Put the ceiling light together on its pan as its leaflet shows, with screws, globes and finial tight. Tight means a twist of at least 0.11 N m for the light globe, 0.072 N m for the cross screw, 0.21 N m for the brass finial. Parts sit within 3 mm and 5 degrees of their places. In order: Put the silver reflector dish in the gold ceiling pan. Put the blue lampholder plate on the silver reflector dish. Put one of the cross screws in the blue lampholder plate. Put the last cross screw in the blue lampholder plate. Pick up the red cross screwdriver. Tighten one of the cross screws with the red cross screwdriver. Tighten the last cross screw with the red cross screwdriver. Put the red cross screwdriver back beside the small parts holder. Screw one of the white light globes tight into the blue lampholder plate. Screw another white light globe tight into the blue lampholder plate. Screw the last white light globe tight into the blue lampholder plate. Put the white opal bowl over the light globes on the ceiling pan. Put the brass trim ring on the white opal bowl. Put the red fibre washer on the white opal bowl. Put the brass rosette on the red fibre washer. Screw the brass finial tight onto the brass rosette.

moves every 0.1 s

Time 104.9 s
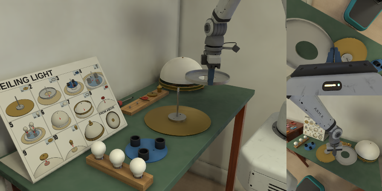C522 R570595508500600501492501400002e591467450

R467475453500485500500
R467475453500485501500
R468475453499484501500
R468475454499484500500
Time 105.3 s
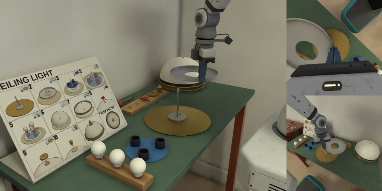C522 R557585488500600501515501401002e590459432

R468478456500485500500
R471484459500487501500
R479499470500491501500
R487517483500494500500
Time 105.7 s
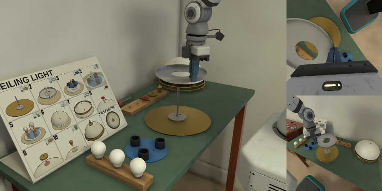C522 R545580470500600501535501406002e591456421

R493535493
R498545498
R500549500500500501500
R500549501
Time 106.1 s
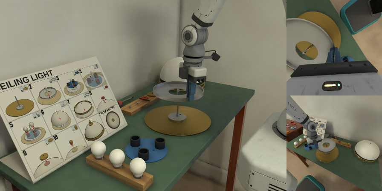C522 R544600469500600500536500407002e580461431

R500547500
R500544500
R501539500
R501533500
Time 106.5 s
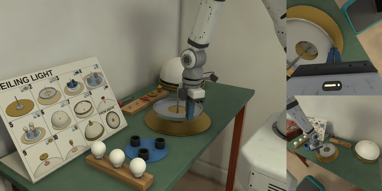C522 R544616469500600500536500407002e568471444

R500519500
R500506500
hold
hold
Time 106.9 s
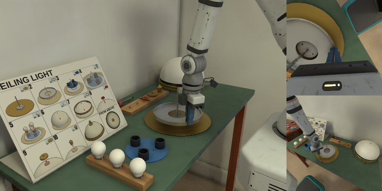C522 R544621469499600500536500407002e565475447

hold
hold
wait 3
R500504502501500500500
R500508503
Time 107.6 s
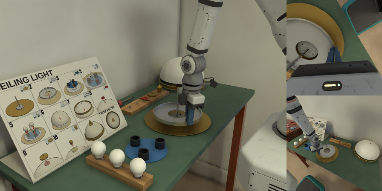C522 R544622469500600501536501407002e565475448

R500510503
R500508501
R500506500
R500505500
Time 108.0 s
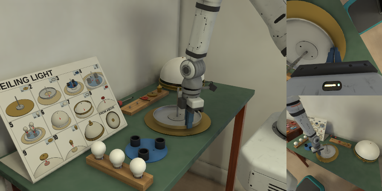C522 R544626470500600501536501407002e562478450

hold
hold
hold
R500500500500500500514
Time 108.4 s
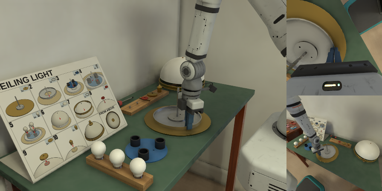C522 R544627470500600501536501407002e562479451

hold
hold
hold
hold
hold
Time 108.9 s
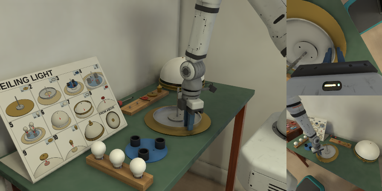C522 R544627470500600501536501407016e562479451

R493487496500505500500
R483476491500511500510
R469479483500518500500
R457488478500525500515
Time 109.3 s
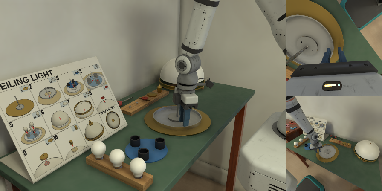C522 R537620466500600501521501402026e562475443

R450492475499529500500
R450493474499531501508
R450493474499531501500
R449493474499531501507
